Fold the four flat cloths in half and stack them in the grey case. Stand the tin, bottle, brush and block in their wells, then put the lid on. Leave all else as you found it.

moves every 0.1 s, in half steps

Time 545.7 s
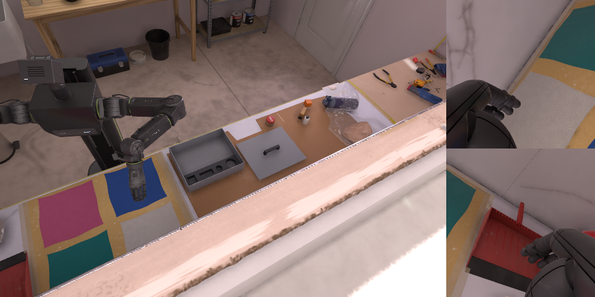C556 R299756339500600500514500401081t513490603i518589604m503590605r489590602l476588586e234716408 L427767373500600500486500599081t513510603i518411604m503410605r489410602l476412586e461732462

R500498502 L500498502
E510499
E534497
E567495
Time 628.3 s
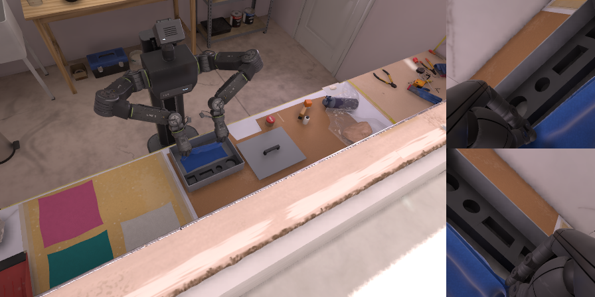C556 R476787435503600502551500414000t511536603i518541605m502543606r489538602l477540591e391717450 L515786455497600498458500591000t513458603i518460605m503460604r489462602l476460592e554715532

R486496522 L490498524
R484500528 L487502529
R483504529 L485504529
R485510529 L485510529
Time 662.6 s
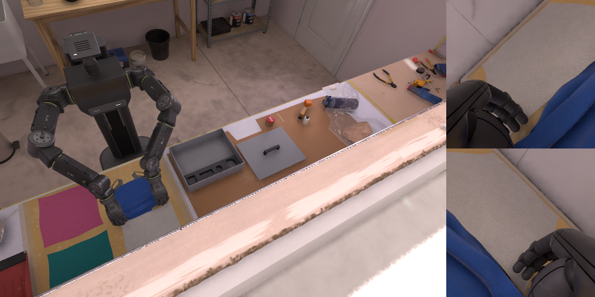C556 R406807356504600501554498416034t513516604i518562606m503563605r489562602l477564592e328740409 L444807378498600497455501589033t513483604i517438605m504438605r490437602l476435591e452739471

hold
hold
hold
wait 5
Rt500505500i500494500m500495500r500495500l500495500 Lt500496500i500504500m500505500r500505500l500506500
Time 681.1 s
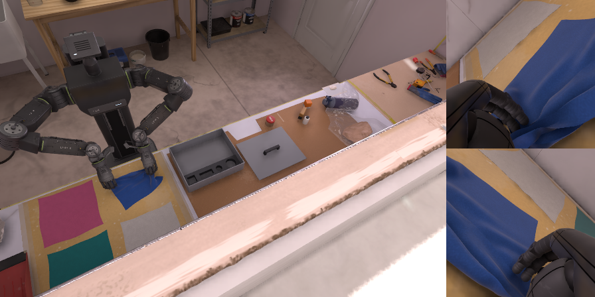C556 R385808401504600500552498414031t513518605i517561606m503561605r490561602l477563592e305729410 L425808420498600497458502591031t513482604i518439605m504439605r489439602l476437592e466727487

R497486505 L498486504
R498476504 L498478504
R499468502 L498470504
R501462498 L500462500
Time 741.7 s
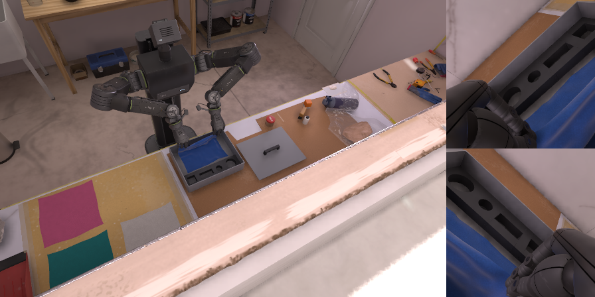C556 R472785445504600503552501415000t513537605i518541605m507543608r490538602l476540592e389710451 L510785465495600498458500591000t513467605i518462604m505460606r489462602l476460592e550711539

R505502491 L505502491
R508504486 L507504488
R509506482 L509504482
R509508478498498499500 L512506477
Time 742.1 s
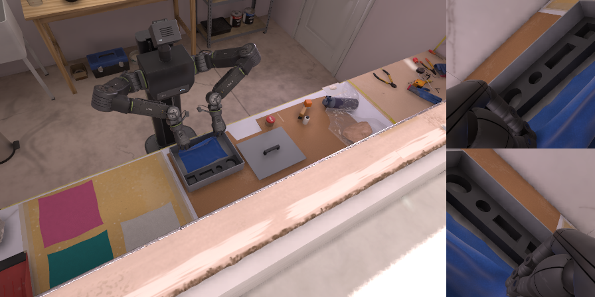C556 R474785443504600503552500415000t513537605i518541605m507543608r490538602l476540592e390711451 L511785463495600498458500591000t513467605i518462604m505460606r489462602l476460592e550712538

R510508476 L513508475
R511510474e512508495 L514510474
R514512474e516508495 L514512474
R514514474e517510493 L514514474e505522482
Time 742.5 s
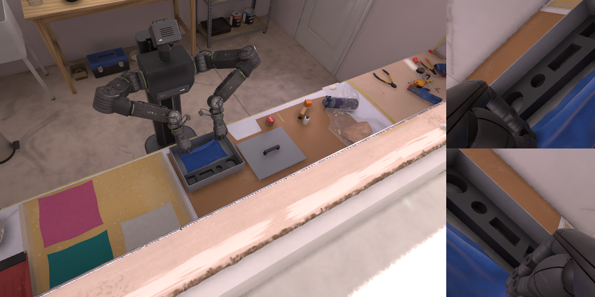C556 R476787438505600502553500415000t513537605i518541605m507543608r490538602l476540592e392712450 L514787458495600498458500591000t513467605i518462604m505460606r489462602l476460592e550713536

R514516474e518514492 L514516474e508530481
R514518474 L513518475e509534482
R513520475 L515520476
R512520477e512528486 L514520478
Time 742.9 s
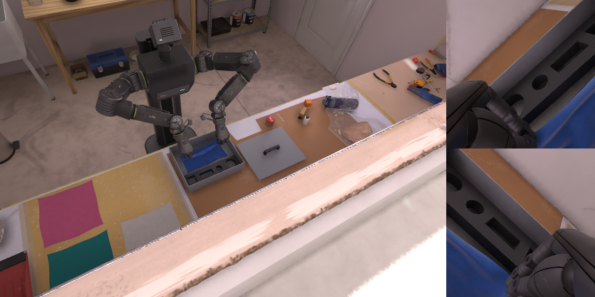C556 R478791433504600502553500415000t513537605i518541605m507543608r490538602l476540592e395715448 L516790454495600498458500591000t513467605i518462604m505460606r489462602l476460592e551718533

R512520477e508534484 L512522477
R511522479e507538483 L511524479
R509524478 L509524480
R510526481 L510526481
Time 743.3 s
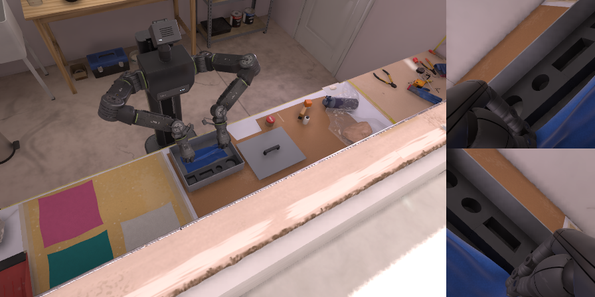C556 R481795429504600502553500415000t513537605i518541605m507543608r490538602l476540592e396720446 L518795450495600498458500591000t513467605i518462604m505460606r489462602l476460592e551721530

R509528482 L510526481
R508528484 L511528483
R508528484 L508528484
R508530486 L508530486
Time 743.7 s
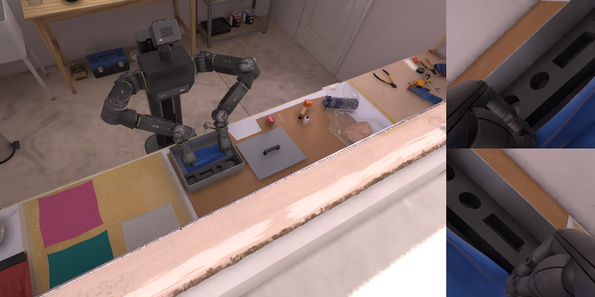C556 R482799427504600502553500415000t513537605i518541605m507543608r490538602l476540592e398724445 L520799447495600498458500591000t513467605i518462604m505460606r489462602l476460592e551724528

R507530488 L507528488
R505528491 L505528491
R502524496 L502524496
R500520500 L499520502
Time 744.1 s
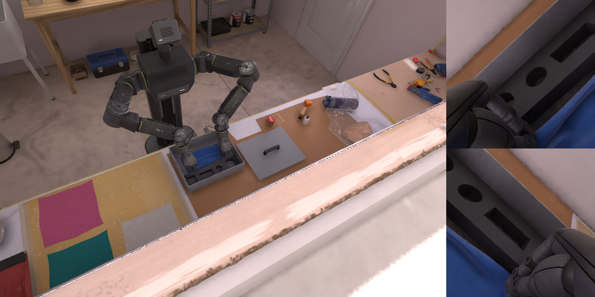C556 R483804425505600502553499415000t513537605i518541605m507543608r490538602l476540592e400727444 L521804445495600498458500591000t513467605i518462604m505460606r489462602l476460592e551727526

R498516504 L497516505
R497512505 L497512505
L498508504
L498504504
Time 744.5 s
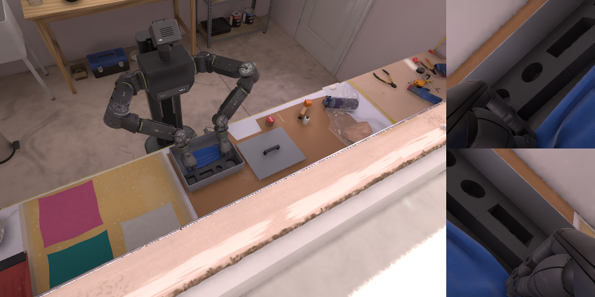C556 R483806425505600502553499415000t513537605i518541605m507543608r490538602l476540592e400728443 L521806445495600498458500591000t513467605i518462604m505460606r489462602l476460592e551729525

R498504504
hold
hold
hold
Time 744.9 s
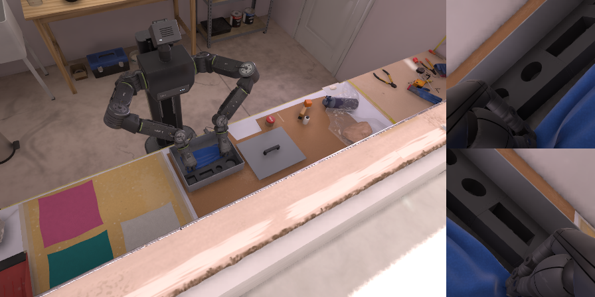C556 R483806425505600502553499415000t513537605i518541605m507543608r490538602l476540592e400729443 L521806445495600498458500591000t513467605i518462604m505460606r489462602l476460592e551729525

hold
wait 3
L501498498
R500498500502500501500 L503498495
R501498498 L505500491
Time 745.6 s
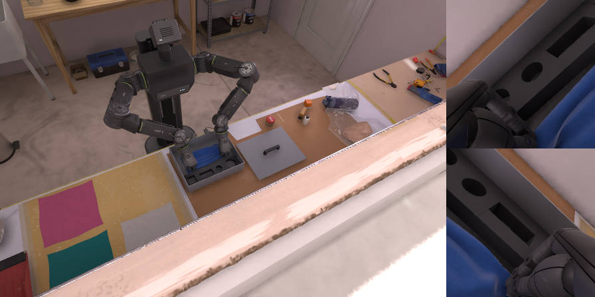C556 R483806425505600502553500415000t513537605i518541605m507543608r490538602l476540592e400729443 L521806445495600498458500591000t513467605i518462604m505460606r489462602l476460592e551729525

Rt503525489 L506500489t502476489i498510495
R501498498t502516493i499493497m497494496r499505501l499505501 L504498493t501484493i499503498m499502497r500495500l499495501
Rt501498498i500508501m497505498r500510501l498513501 L501496498t500500498i500492501m499489500r499485502l498486501
R500496500t500486500i500515501m498513498r500516501l500517500 Lt499511500i499483501m499486500r499480502l499483501
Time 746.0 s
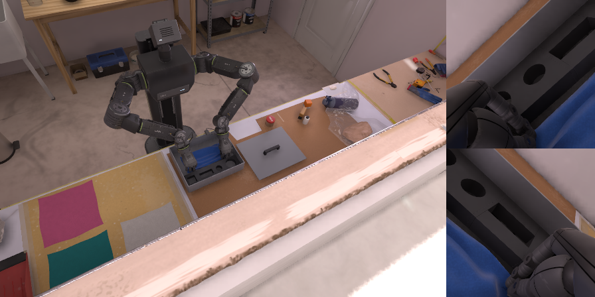C556 R483806425504600503553500415000t512537605i518543605m504545607r489543603l475545593e400729443 L522806444495600498458500591000t513466604i518458605m504459605r489456603l475455593e551729524

Rt501483499i501515500m499514498r500516501e504494502 L498496504t499514500i501483500m500486500r500488499l501485500
R500496500t500485500i500512499m499512499r500509499 L499496502i500487500m500487500r500491499l502492499
Rt500494500i500505500m499511500r500504499l501504499 Lt500505500i500495500m500487500r501493498
R499496497 L499496502m500488500l501499499
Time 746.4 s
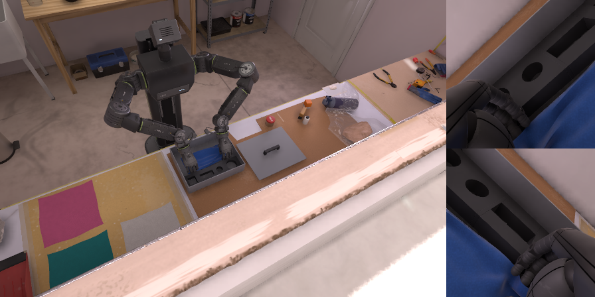C556 R483806425504600503553500415024t513521604i518558605m503555604r489557602l476558592e401728443 L521806444495600498458500591023t512479604i518442605m504445604r489442602l477441592e551729525

R498494499m500508501 L499494502m500490501r501499500
R498490499i500499500m500506501 L498490504r500501501
R500488500t500499500i500500499m500506502r500501500l500501500 L498488504t500501500m499493501l500499500
R499480502 L498480504i500499500m499495501
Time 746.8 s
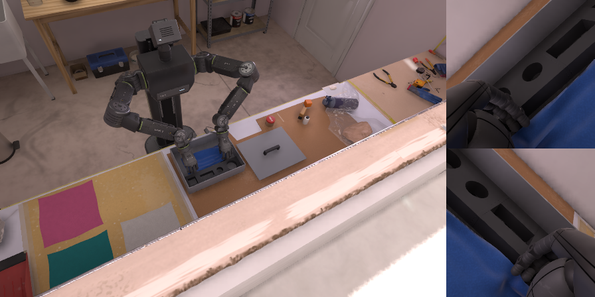C556 R483804425504600503553500415027t513521605i518558605m503562605r489558602l477560591e400727444 L521804445495600498458500591028t513480604i518442605m503437604r490441602l477440592e551729525

R498474504t500497500i500503500m500505501r500503500l500503500 L498472504t500502500i500497500m500498501r500498500l500497500
R497460505t500498500m500499500 L497458505t500502500m500503500
R497448505t500497500i500504501r500504500l500504500 L496448507t500504500i500497500m500503500r500496500l500496500
R496438507i500503500e489466512 L495440509m500502500
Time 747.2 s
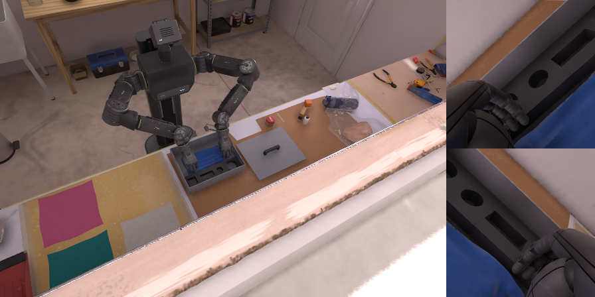C556 R483799425504600503553500415032t512518605i518561606m503564606r489561602l477563591e399724444 L521799445495600498458500591032t512482604i518439605m503437605r490439602l477437592e551726527

R495434509t500497500r500502500l500502500e488464514 L495434509t500503500i500498500m500499500r500497500l500497500
R495436509i500501500m500501500r500502500l500502500e488464514 L494436508m500499500
R495442509 L494442511
R495454509 L495454509
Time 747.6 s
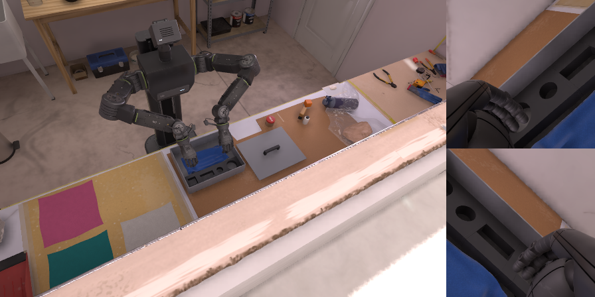C556 R483789426504600503553500415035t512515605i518563606m503564606r489564602l476566591e397718447 L520789446495600498458500591036t512485604i518437605m503436605r489436602l477434592e551721530

R496468507 L496468507
R497480505 L497480505
hold
hold
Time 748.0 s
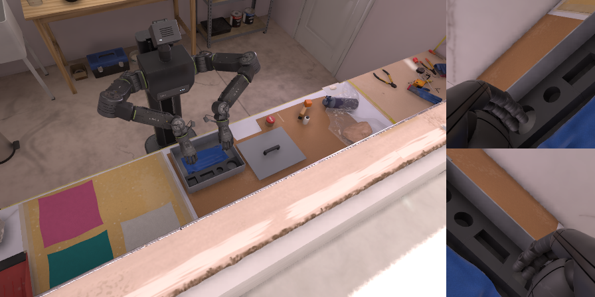C556 R482785427504600503553500415036t512515605i518563606m503564606r489564602l476566591e395716448 L520785447495600498458500591036t512485604i518437605m503436605r489436602l477434592e551719532

hold
hold
B500499500
B500494500
B499488500
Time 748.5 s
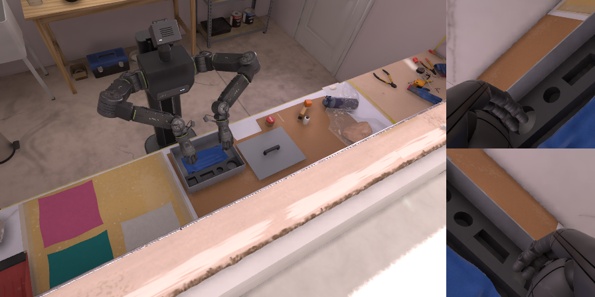C556 R482785427504600503553500415036t512515605i518563606m503564606r489564602l476566591e394716447 L520784447495600498458500591036t512485604i518437605m503436605r489436602l477434592e550719531

B499481500
B498474499
B498468499
B497463500
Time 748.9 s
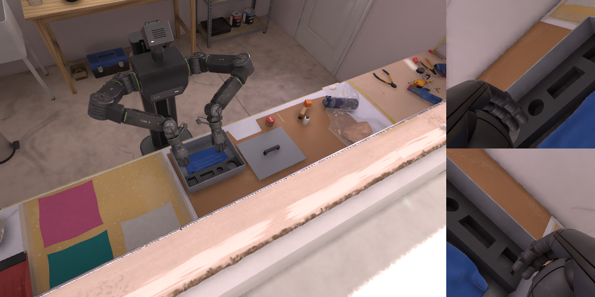C556 R471785422504600503553500415036t512515605i518563606m503564606r489564602l476566591e384716443 L509784442495600498458500591036t512485604i518437605m503436605r489436602l477434592e540719527

B497458500
B497452499
B497448499
B496443499
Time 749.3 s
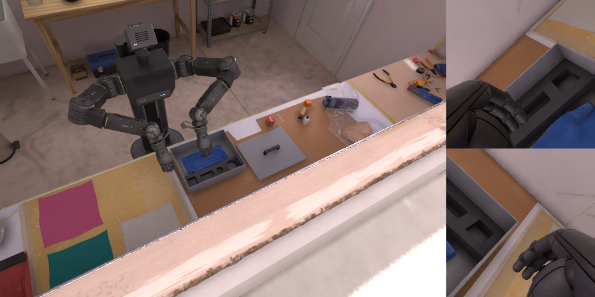C556 R456784415504600503552500415036t512515605i518563606m503564606r489564602l476566591e366716435 L493784435495600498459500591036t512485604i518437605m503436605r489436602l477434592e521719518

B496439499
B496436499
B496434499
B495432499
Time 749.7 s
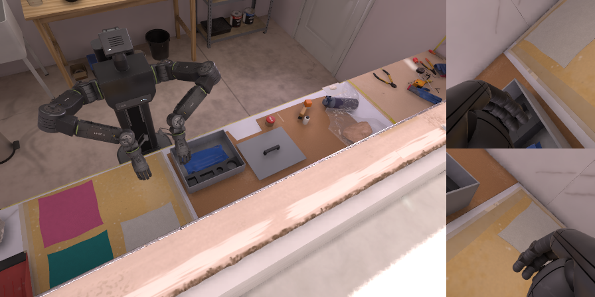C556 R430785404504600503552500415036t512515605i518563606m503564606r489564602l476566591e340716423 L468784424495600498459500591036t512485604i518437605m503436605r489436602l477434592e496719506

B495430499
B495428499
B495428500
B495429500
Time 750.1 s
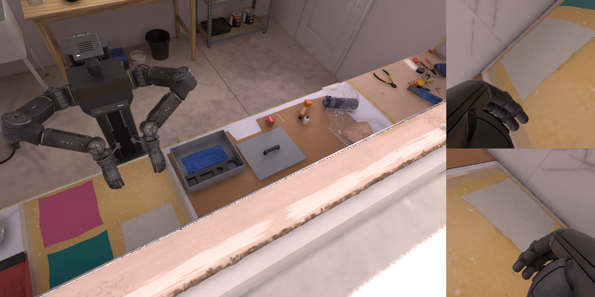C556 R401785391504600503552500415036t512515605i518563606m503564606r489564602l476566591e311716411 L439784411495600498459500591036t512485604i518437605m503436605r489436602l477434592e467719494

B496430499
B496431499
B495433499
B495435499
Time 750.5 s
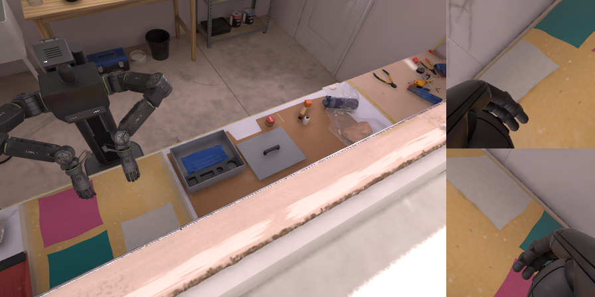C556 R373785378504600503552500414036t512515605i518563606m503564606r489564602l476566591e283716399 L411785398495600498459500591036t512485604i518437605m503436605r489436602l477434592e439719481

L498498504 B496438499
B497442499
B497446499
B496451499
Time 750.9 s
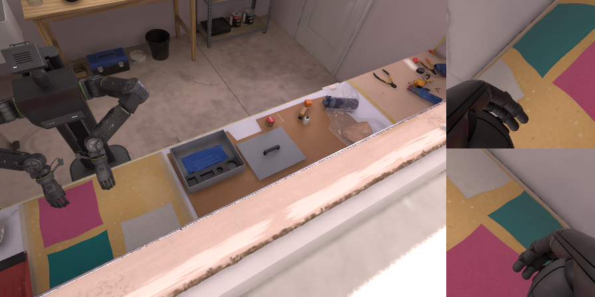C556 R345785366504600503552500414036t512515605i518563606m503564606r489564602l476566591e259716389 L383784386495600498460500591036t512485604i518437605m503436605r489436602l477434592e415719470

B497456500
B498462500
B498467500
B498473499
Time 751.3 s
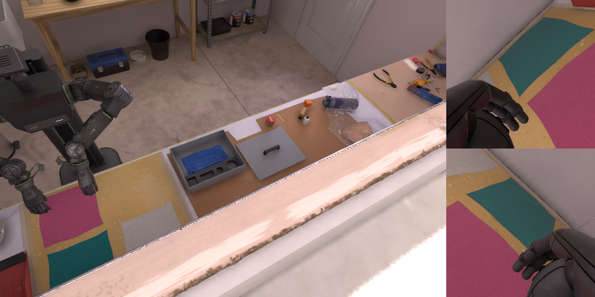C556 R330785360505600503551500414036t512515605i518563606m503564606r489564602l476566591e243716382 L368784380495600498460500591036t512485604i518437605m503436605r489436602l477434592e399719463

B498479499
B499486500
B500492500
hold
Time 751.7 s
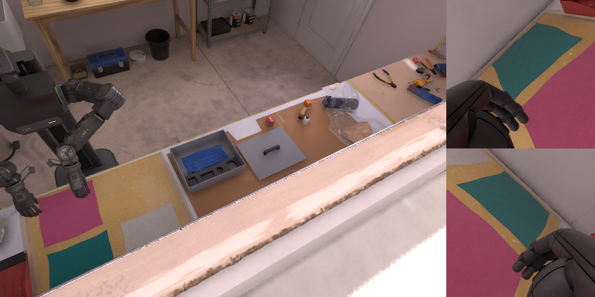C556 R322785357505600503551500414036t512515605i518563606m503564606r489564602l476566591e236716379 L360784376495600498460500592036t512485604i518437605m503436605r489436602l477434592e393719461

hold
hold
hold
hold
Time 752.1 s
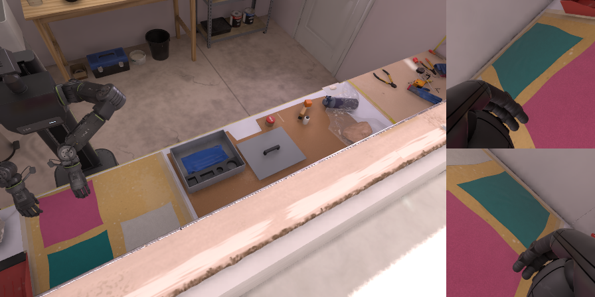C556 R323785357504600503551500414036t512515605i518563606m503564606r489564602l476566591e236716379 L361784376495600498460500592036t512485604i518437605m503436605r489436602l477434592e393719460

hold
hold
hold
R496500507 L499500506
R494502512m500499500r500499500l500499500 L496502512t500499500r500501500l500501500
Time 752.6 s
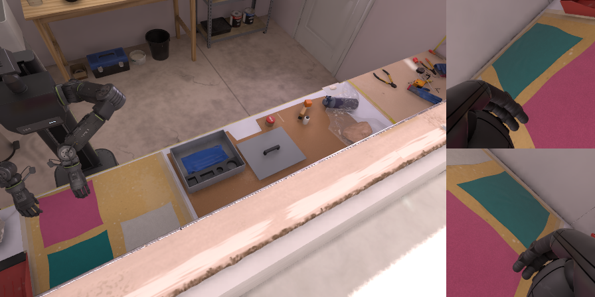C556 R323785357504600503551500414036t512515605i518563606m503564606r489564602l476566591e236716379 L361785376495600498460500592036t512485604i518437605m503436605r489436602l477434592e393719461

R491504518 L493504519t501500500m500501500
R488506523t500501500 L490506524m501500500
R485510528 L487510529m500501500
R483514534497502501500i500499500m500499500r500499500l501499500 L484514535501500498500m500499500r500501500l500501500
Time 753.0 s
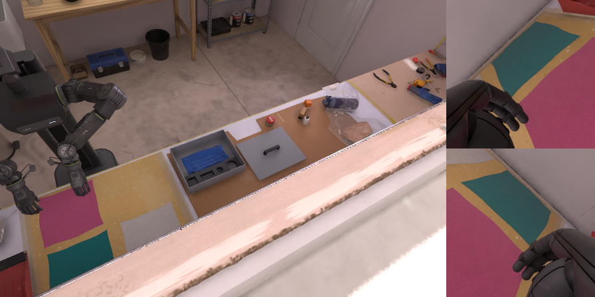C556 R321786360504600503551500414035t512516605i518563606m503563606r489564602l476565591e235716379 L359786380495600498460500592035t513484604i518437605m504437605r490437602l477435592e394719462

R479516536 L484516537t500494500i499503500m500501500
R479518536t500502500i500498500l500499500 L483520538t500499500i499501500m500502500l500501500
R481520537t500501500i500499500 L484522537t500495500i500503500
R482522536t500501500i500499500m500499500r500499500l500499500e500502500 L484522535t499501500i501500500r500501500l500501500
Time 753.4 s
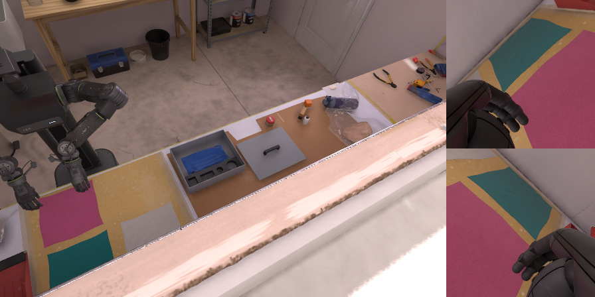C556 R318789366504600501550499414032t513517605i518562606m503562606r489563602l477564591e233717379 L357789385496600498460500592031t513482604i517439605m503438605r490437602l477436592e395720464

R483524534 L485524533e502504501
R484524532t500501500r500499500 L485524530499500497500m500501500r500501500l500501500
R485526530499500502500 L485526530i499500500
R484528528i500499500m500499500r500499500l500499500 L485528528m500499500r500501500l500501500
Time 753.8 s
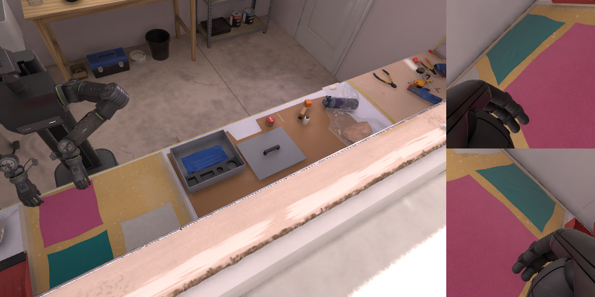C556 R315793371504600501551499414031t513518605i518561606m503561606r489562602l477563591e233717379 L355793390497600497460501592031t512482604i518439605m503439605r490438602l477437592e396721464

R485530526 L486530527t501494500i499503500m500501500
R487530525500502500500t500501500i500498500r500499500l500499500 L490530524t500499500i500501500r500501500l500501500
R489528521i500499500m500499500 L488530523t500495499i500503500m500502500
R489530521 L489530521t500502500i501500500
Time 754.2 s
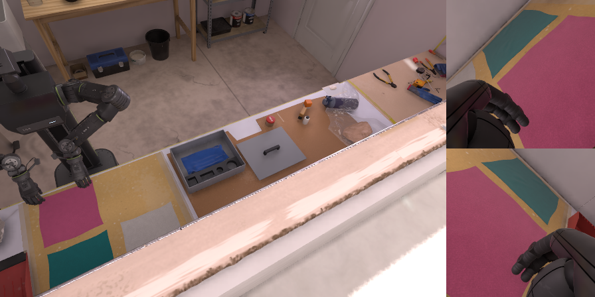C556 R313797374504600501550499413029t513518605i518560606m503560606r489561602l477563591e234720378 L353797394497600497460501592027t513480604i517441605m503440605r490439602l477438592e397724463

R490532520 L490532520
R491534518 L491534518i500499500
R492536516 L492536516
R492536512e513520493 L492534512e498518486
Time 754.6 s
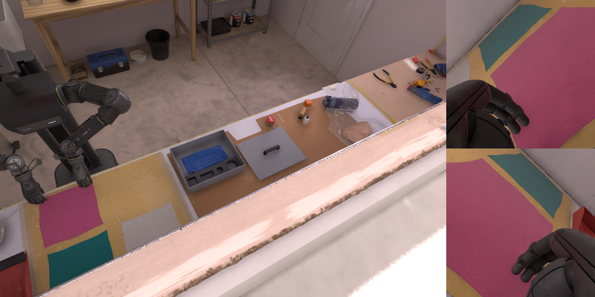C556 R312803377504600501550499413029t513519605i518559606m503560606r489561602l477562591e235724376 L352803397497600497460501591028t513481604i518441605m503441605r490440602l477438592e397727462

R495532509 L494532508m500499500e499514488
R497528505 L497528505
R498522504 L498522504
R499516502 L499516502
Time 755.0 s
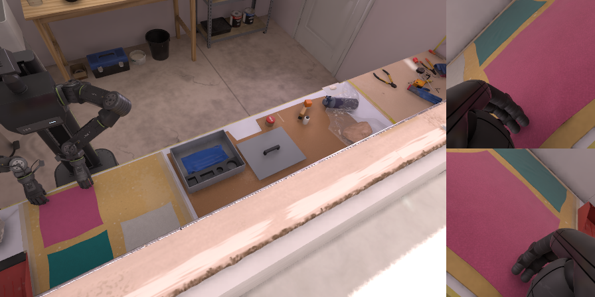C556 R311808378504600501550499413029t513519605i518559606m503560606r489561602l477562591e237726375 L351808398497600498460501592029t513481604i518441605m503440605r490440602l477438592e397730460

R499510502
hold
hold
Lm500501501
hold
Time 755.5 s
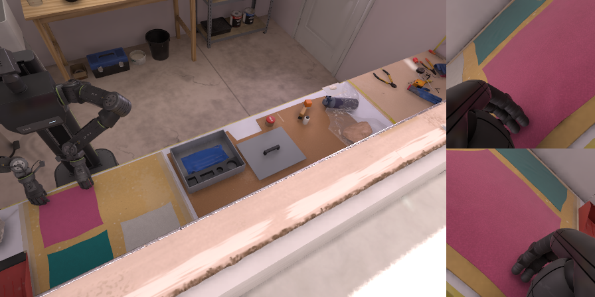C556 R311809379504600501550499413028t513519605i518559606m503560605r489561602l477562591e237727375 L351809398497600497460501592029t513481604i518441605m503440605r490440602l477438592e397730460

hold
Rt500505500i500494500m500495500r500494500l500494500 Lt500496500i500505500m500505500r500505500l500505500
hold
Rt500505500i500493500m500495500r500494500l500495500 Li500505500m500504500r500505500l500505500
Rt500506500i500493500m500495500r500494500l500495500 Lt500496500i500505500m500504500r500505500l500505500
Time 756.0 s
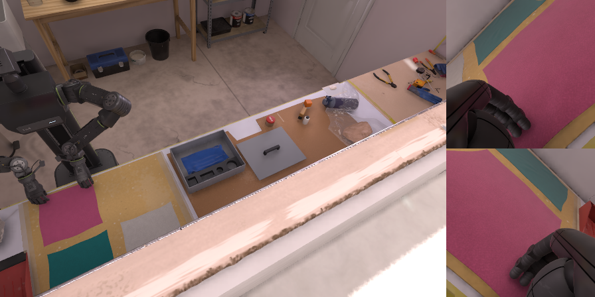C556 R311809379504600501550499413021t512520605i518553606m503554605r489554602l477556591e237727375 L351809398497600497460501592022t513480604i518446605m503445605r490445602l476443592e397730460

Rt500506499i500493499m500495500r500494500l500495500 Lt500496500i500505500m500504500r500505500l500505500
Rt500507499i500493499m500495500r500494500l500495500 Lt500495500i500505500m500504500r500505500l501506500
Rt500508499i500494500m500495500r500494500l500495500 L500504500500498500500t500494500i500505500m500504500r500506500l501506500
Ri500495500m500495500r500494500l500495500 Lt500493500i500505500m500504501r500506500l500506500
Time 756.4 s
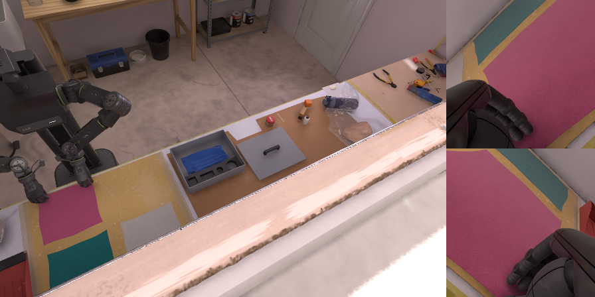C556 R311809379504600501550499413010t512524605i518545606m503548605r489546603l476550591e237727375 L351809398497600498459501591015t512479605i518452606m503451605r490452602l477451592e397730460

Rt500507499i500494499m500495500r500494500l500495500 Lt500492500i500506500m500504501r500506500l500506500
Rt500507499i500494498m500495500r500494499l500495500 Lt500491499i500506500m500505500r500506500l500506500
Rt500507500m500495500r500495499l501495500 Lt500490499i500506499m500506500r500506500l500506500
R498504499t500506500m500495500l501495500 Lt500489499i500506498m500506500r500505499
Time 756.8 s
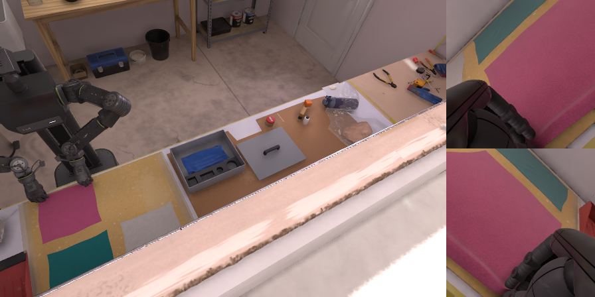C556 R311809379504600501550499413001t512527605i518540604m503542605r489540602l476544592e237727375 L350809398497600498459501591005t512474606i518458606m503456605r489459603l476458592e397730460

Rt500507500m500495500l500496500 Lt500490499m500505500
Rt500509499m500497500 Lt500489499m500504500
Rt500510499 Lt500489498
Rt500511497i499499500m500498499 Lt501482494i499505498m500504498
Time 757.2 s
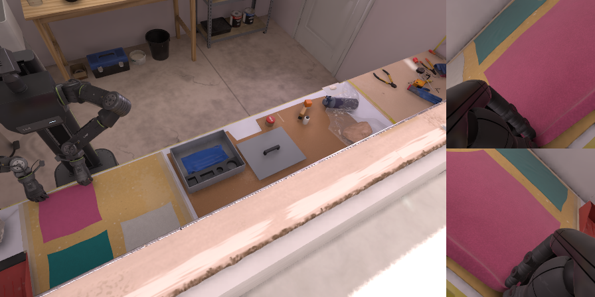C556 R311809379504600501550499413000t513529606i519541605m503539606r489538602l476540592e237727375 L350809398497600498459501591000t512471607i518459605m503460606r489462602l476460592e397730460

Rt502523491i498493497m501495497 Lt503471488i498512495m501507496
Rt503532484i498486493m501492495 Lt505463482i498517492m501509495
Rt504534482i498484492m501491495 Lm501509495
Lt504464482i497516492m500510495
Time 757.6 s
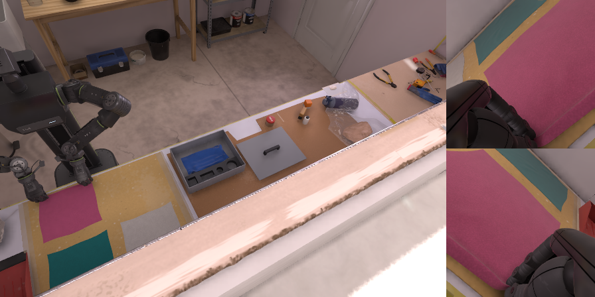C556 R311809379504600501550499413000t513533605i517542605m505539605r489538602l476540592e237727375 L350809398497600497459501591000t512470606i517459605m504461606r489462602l476460592e397730460

hold
L502506501
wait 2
R501496498 L502496501
R501486498 L501486498
R503476495 L503476495
